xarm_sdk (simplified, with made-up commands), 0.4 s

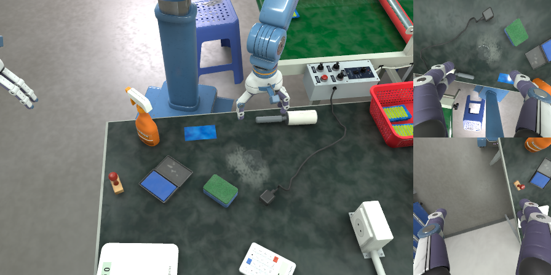R 660 -225 1114, 0 0 -100, 0 100 0, 126, tips 0 -75 146, 12 74 147, -12 74 147. L 493 414 1020, 1 8 -100, 41 -91 -7, 100, tips 0 60 146, 12 -58 147, -12 -58 147. Camera 1135 399 1776, -56 -12 -82, -21 98 0
right.set_servo_cartesian([659.7, -224.5, 1114.0, -179.9, -0.1, 180.0])
right.set_gripper_position(850)
right.move_thumb(0.0, -74.9, 145.6)
right.move_index(11.5, 73.6, 146.7)
right.move_middle(-11.5, 73.6, 146.7)
left.set_servo_cartesian([493.0, 414.5, 1020.4, -176.1, -2.5, 24.2])
left.set_gripper_position(676)
left.move_thumb(0.0, 59.7, 146.1)
left.move_index(11.5, -57.8, 147.2)
left.move_middle(-11.5, -57.8, 147.2)

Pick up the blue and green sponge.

right.set_servo_cartesian([659.7, -224.5, 1113.9, -180.0, -0.1, 180.0])
left.set_servo_cartesian([545.6, 385.3, 1030.1, -176.1, -6.7, 41.2])
left.set_gripper_position(706)
left.move_thumb(0.0, 61.4, 145.8)
left.move_index(11.5, -60.4, 147.1)
left.move_middle(-11.5, -60.4, 147.1)
